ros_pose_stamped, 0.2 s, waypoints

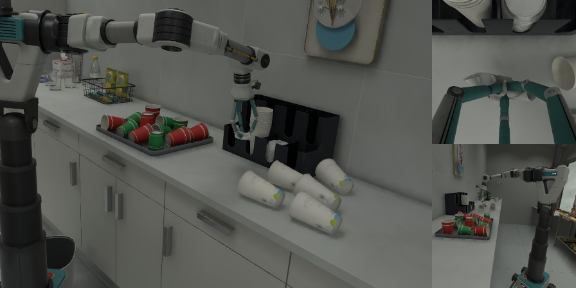R 156 -783 1044, 12 -12 -99, -96 -27 -9, 2, tips 0 -4 200, 7 5 201, -7 5 199. Base. Camera -1334 -697 1486, 95 1 -31, 3 -100 8
pose: {position: {x: 0.1563, y: -0.7830, z: 1.0445}, orientation: {x: 0.792, y: -0.604, z: 0.086, w: 0.009}}
gripper: {position: 0.0018}
thumb: {thumb_x: 0.0000, thumb_y: -0.0042, thumb_z: 0.2004}
index: {index_x: 0.0068, index_y: 0.0054, index_z: 0.2006}
middle: {middle_x: -0.0073, middle_y: 0.0053, middle_z: 0.1992}
base: {forward: 0.0000, left: 0.0000, turn_left: 0.000}

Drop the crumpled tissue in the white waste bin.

pose: {position: {x: 0.2152, y: -0.6736, z: 1.0623}, orientation: {x: 0.825, y: -0.558, z: 0.089, w: 0.006}}
gripper: {position: 0.0146}
thumb: {thumb_x: 0.0000, thumb_y: 0.0132, thumb_z: 0.1936}
index: {index_x: -0.0138, index_y: -0.0079, index_z: 0.1908}
middle: {middle_x: 0.0104, middle_y: -0.0061, middle_z: 0.1913}
base: {forward: 0.0000, left: -0.0001, turn_left: 0.000}
